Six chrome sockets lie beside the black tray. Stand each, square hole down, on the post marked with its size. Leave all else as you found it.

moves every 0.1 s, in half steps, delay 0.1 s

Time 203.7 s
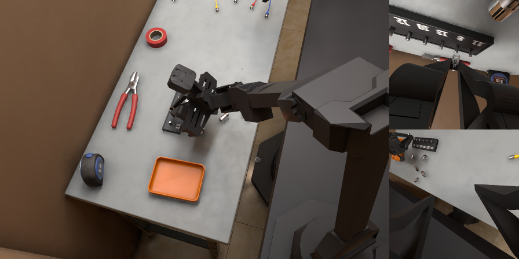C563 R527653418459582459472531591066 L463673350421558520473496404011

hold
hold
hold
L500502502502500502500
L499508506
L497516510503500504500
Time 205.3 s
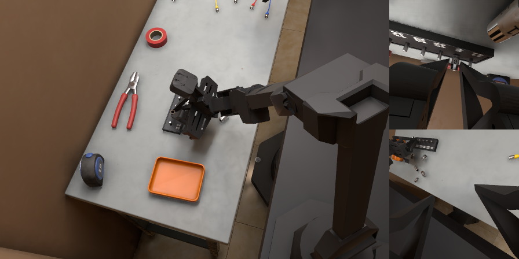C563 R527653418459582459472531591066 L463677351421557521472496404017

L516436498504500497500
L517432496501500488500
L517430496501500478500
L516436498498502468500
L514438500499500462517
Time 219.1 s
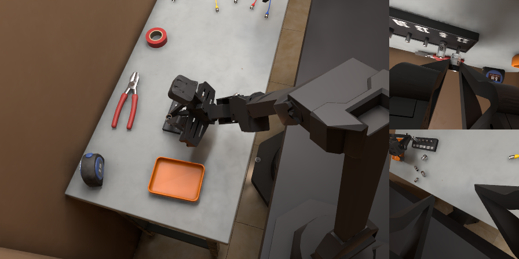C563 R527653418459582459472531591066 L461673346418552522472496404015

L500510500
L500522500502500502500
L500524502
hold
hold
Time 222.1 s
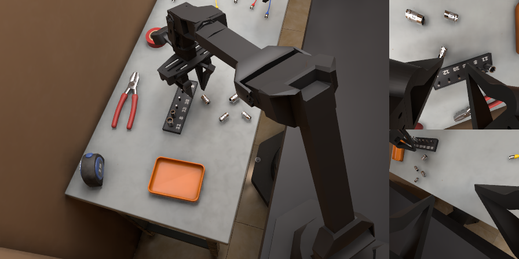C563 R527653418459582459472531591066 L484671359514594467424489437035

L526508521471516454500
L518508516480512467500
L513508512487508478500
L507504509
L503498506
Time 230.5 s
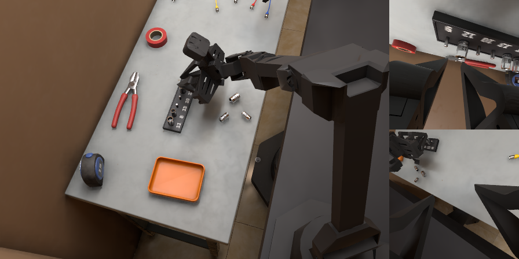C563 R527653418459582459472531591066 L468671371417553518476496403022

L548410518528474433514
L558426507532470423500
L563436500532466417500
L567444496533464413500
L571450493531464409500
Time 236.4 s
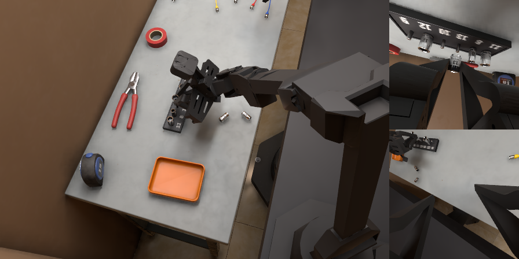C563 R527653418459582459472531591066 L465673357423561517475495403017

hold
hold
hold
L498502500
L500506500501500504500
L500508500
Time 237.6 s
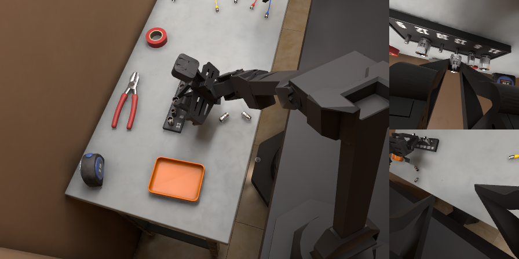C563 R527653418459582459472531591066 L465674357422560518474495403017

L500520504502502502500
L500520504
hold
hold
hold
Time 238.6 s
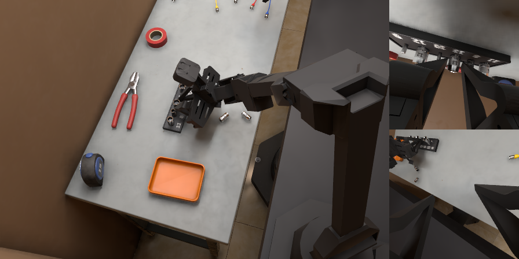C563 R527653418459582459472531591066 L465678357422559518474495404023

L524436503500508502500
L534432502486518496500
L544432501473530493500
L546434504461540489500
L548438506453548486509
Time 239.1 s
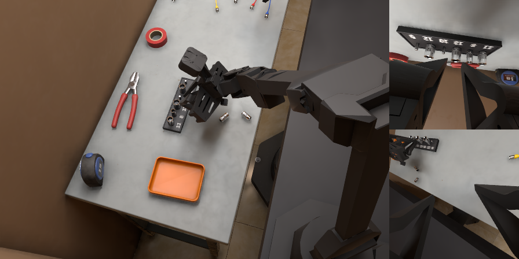C563 R527653418459582459472531591066 L471672356426564518463483408023

L546446506446552483500
L544452505442554481500
L544470501436554478500
L547488496431556475500
L549492496429558475500
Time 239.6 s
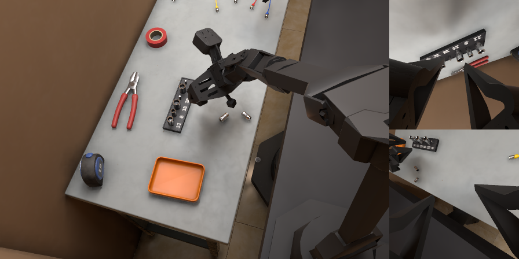C563 R527653418459582459472531591066 L480670354441580508430454445032

L549492498427560475500
L549496496423562474500
L549500496421562474500
L547502496421562474500
L545504495421564474500
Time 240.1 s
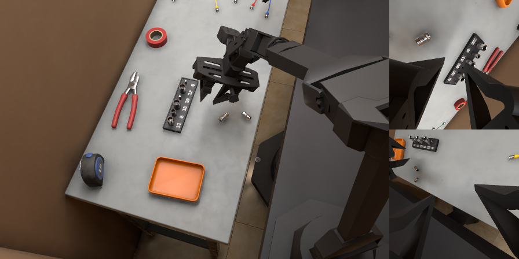C563 R527653418459582459472531591066 L489670351454587485411454506032

L541504495418564476500
L537504495420564478500
L533506496426558479500
L529510497436550482500
L520514500453538488500
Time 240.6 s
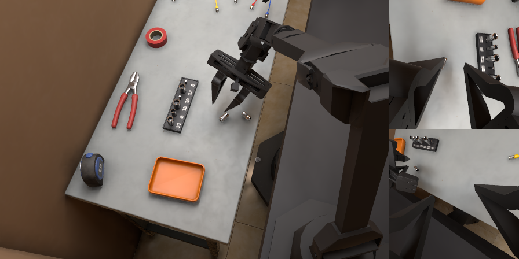C563 R527653418459582459472531591066 L496672348455579458421488561032

L514516504467528492500
hold
hold
L499496508
L499494508
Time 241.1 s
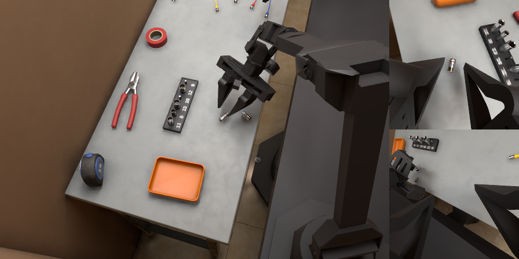C563 R527653418459582459472531591066 L499676348452572450431505572032

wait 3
L500504504
L500516502500500502500
L500528502
L500534502
L500532502
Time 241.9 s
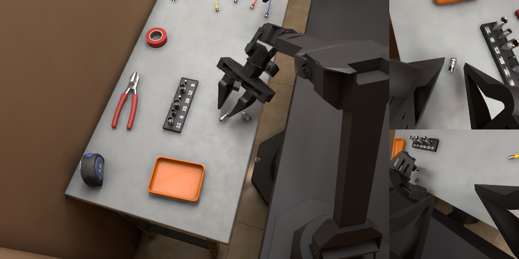C563 R527653418459582459472531591066 L499678348452572449431505572032

L500524502
L500514502
hold
hold
L500500502502500502496
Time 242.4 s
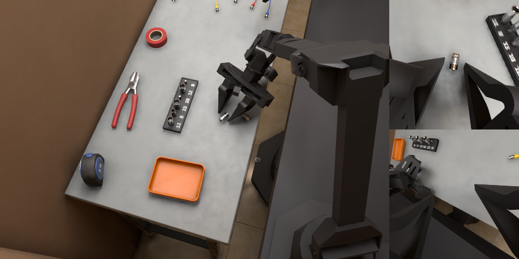C563 R527653418459582459472531591066 L499682348452572449431505572032

hold
hold
L500498500
L500498500500502500482
hold
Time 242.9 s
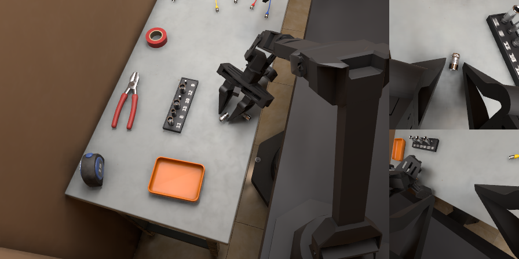C563 R527653418459582459472531591066 L499683348452572449430504572028

L500498500502502500494
hold
hold
L493470505510498503500
L485444510519494508500
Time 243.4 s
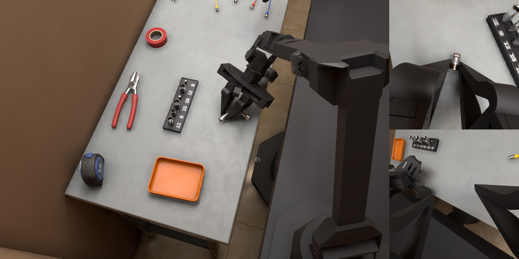C563 R527653418459582459472531591066 L499683348452571449431504572014

L474428515536486521500
L463416522550478534500
L454420527565468548500
L450428528574462555500
L448436528582458556500
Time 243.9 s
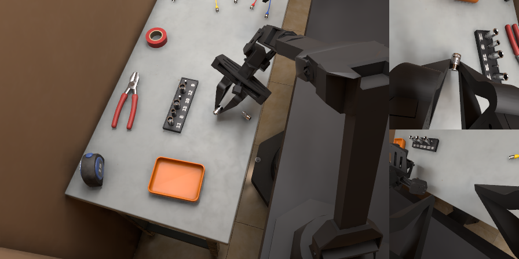C563 R527653418459582459472531591066 L494676349445573459424476560014

L446442528588456553500
L446446528591456550500
L446448528593456546500
L448450528596456540500
L450452528598458536500
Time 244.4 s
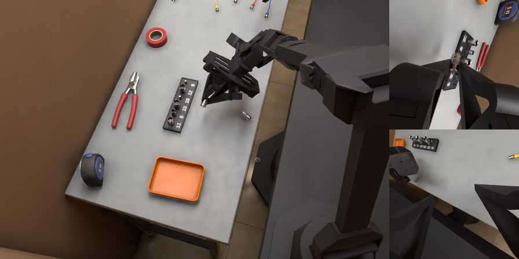C563 R527653418459582459472531591066 L485671354431569479428431508014

L450452526599458530500
L450454526600458524500
L450456526600460519500
L453462524601460513500
L453480522598460506500
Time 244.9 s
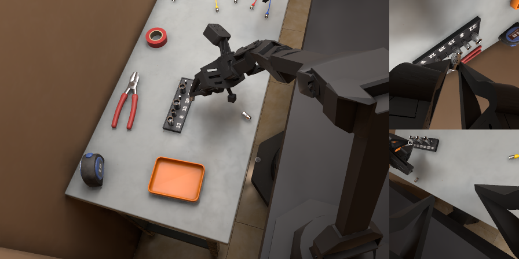C563 R527653418459582459472531591066 L476669358423564499448436443014

L455498519593460501500
L458504517583462496500
L462508515571468495500
L468512514553476493500
L474510515539484495500
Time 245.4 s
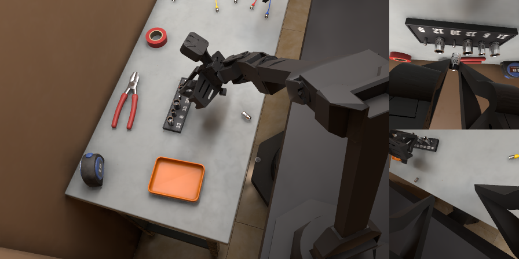C563 R527653418459582459472531591066 L469670362422561514469482407014

L482506512523492497500
hold
hold
hold
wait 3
L495494505504500502500
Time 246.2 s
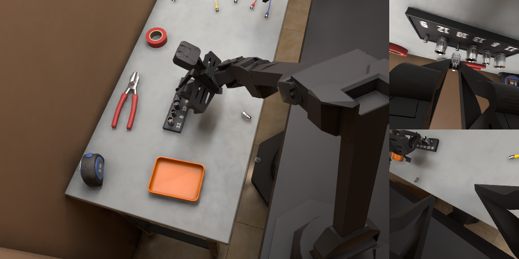C563 R527653418459582459472531591066 L467673363423561517474494404014

L500500504503500504500
L502504502
L504506500
L504504499
hold
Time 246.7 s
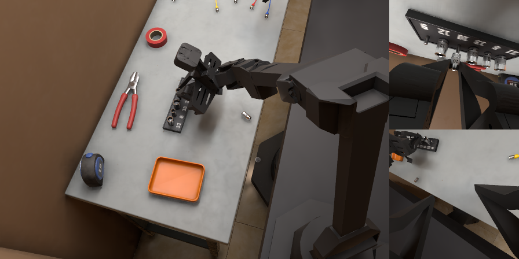C563 R527653418459582459472531591066 L467673363422560518474496404014

hold
L500498500
L500506500
L500518502500500504500
L500522502
L500518502
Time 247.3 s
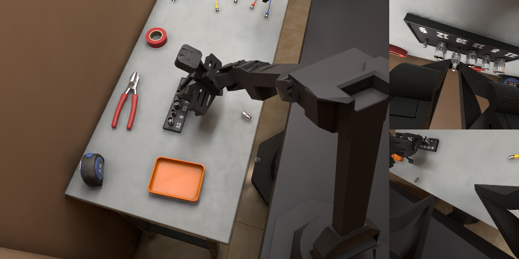C563 R527653418459582459472531591066 L467675363422560518474496404014

hold
hold
hold
L499478506506502503510
L499462510507502505506
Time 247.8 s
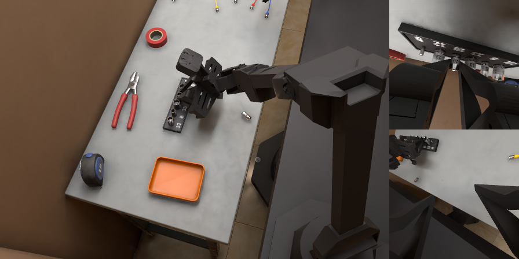C563 R527653418459582459472531591066 L467677363421559518474495404014

L499454508509502505500
L503448508
L513440506512500501500
L526434503515498496500
L540434501525490481500
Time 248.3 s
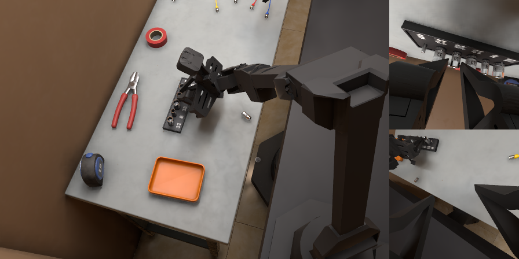C563 R527653418459582459472531591066 L467676363421559519474496404020

L553436498537480464500
L559444497551466450500
L559450495560458439511
L559456497565452431500
L557460497567448430500
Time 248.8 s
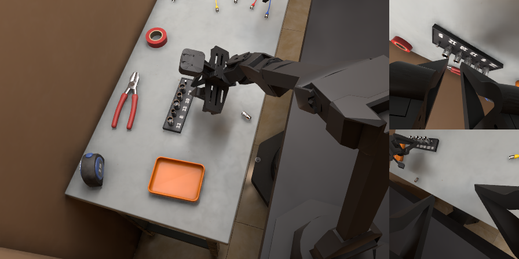C563 R527653418459582459472531591066 L477671361435573520491518402028

L553462498569446430500
L550462500571444434500
L546464502570440436500
L546464502570436440500
L544468501567432444500
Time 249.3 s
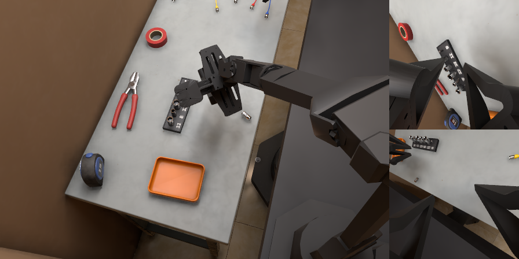C563 R527653418459582459472531591066 L488670359465588534541546421031

L544470499565430448500
L542472499558430451500
L542474499554432456500
L542478499548428458500
L545482497543426461500
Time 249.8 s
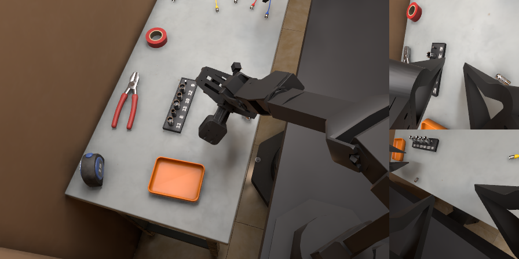C563 R527653418459582459472531591066 L498670358478582553584543468031

L547486496537424460500
L547488496531424464500
L545494497523428465500
L541502497514432466500
L540508499506438467500
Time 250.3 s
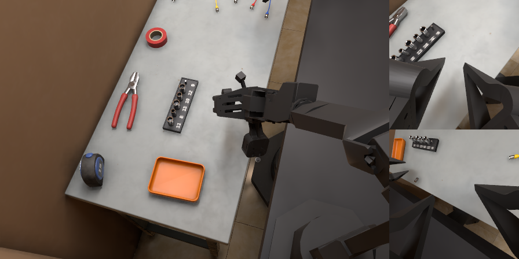C563 R527653418459582459472531591066 L507672356472578557596519521031

L539514495502438464500
L537518495500442464500
L530520500498452468500
L520520502497466477500
L511512505498480486500
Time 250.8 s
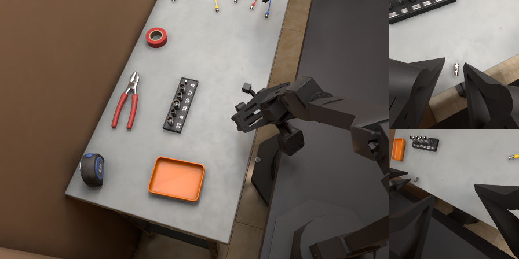C563 R527653418459582459472531591066 L514676354470584546583499556031

hold
L501498508
L499496508502498500500
hold
hold
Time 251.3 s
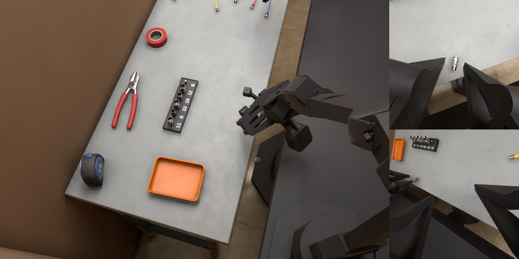C563 R527653418459582459472531591066 L515678354471586542577495563031

L499494508
hold
hold
L504506502500500500500
L508518499500500498500
L510530499499500496500
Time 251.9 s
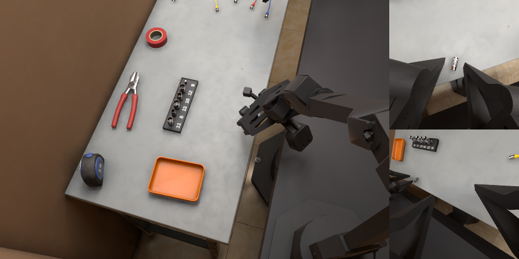C563 R527653418459582459472531591066 L515678354471586541577495564031

L512538498
L510538497
L510532497498504498496
L506522497
hold
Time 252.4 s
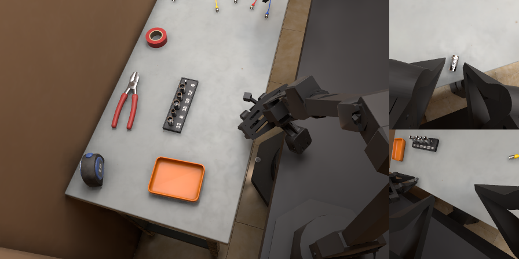C563 R527653418459582459472531591066 L517684353473587541576494565027

L502506498498502500500
L502504498
L502504498498500500482
hold
L500502500500500500495
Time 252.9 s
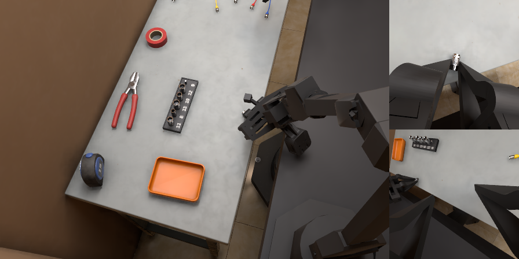C563 R527653418459582459472531591066 L517685353473588540577494564012

hold
L500502500500500500495
hold
hold
L493476505506502503500
L484452514511504509500
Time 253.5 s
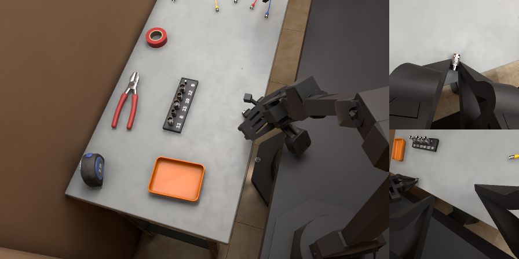C563 R527653418459582459472531591066 L517686353473587540577494564012

L469432526509518523500
L453422540503532539500
L442436545490552551500
L436452546476564560500
L434462546468570565500
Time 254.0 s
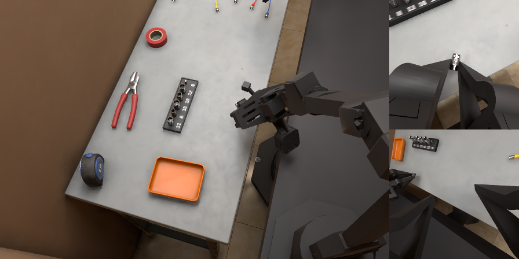C563 R527653418459582459472531591066 L512679357466583544588511547012

L434472544459570568500
L434478542455570567500
L436478542453570567500
L437478540449568566500
L437478540447566566500
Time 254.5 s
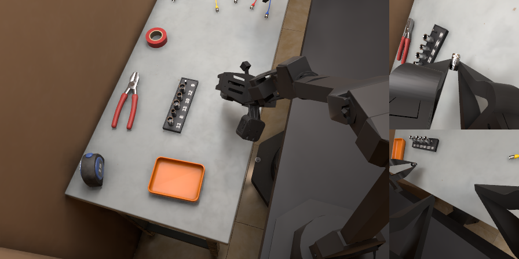C563 R527653418459582459472531591066 L501675365452577542582556492012

L439478539445566566500
L439480539442564565500
L439480539440562563500
L439482539438560563500
L439486539436558563500
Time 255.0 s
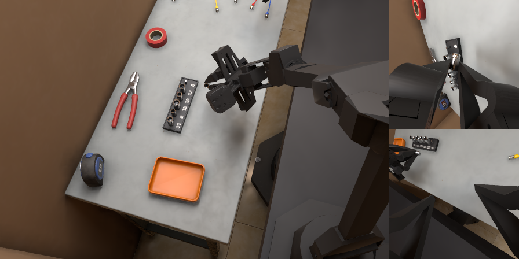C563 R527653418459582459472531591066 L490672371438569538537568437012

L441488539434556562500
L441490539430554562500
L443490537430550560500
L447492534435544554500
L454496529442536547500
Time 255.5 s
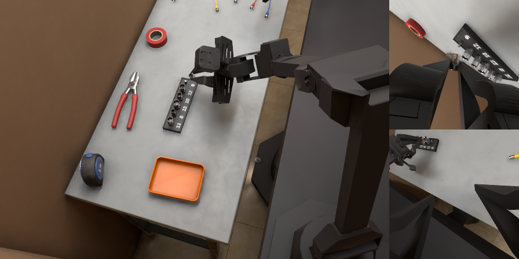C563 R527653418459582459472531591066 L480672377426558534483533407012

L463500524455526537500
L471502519469518526500
L480500514482510516500
hold
hold
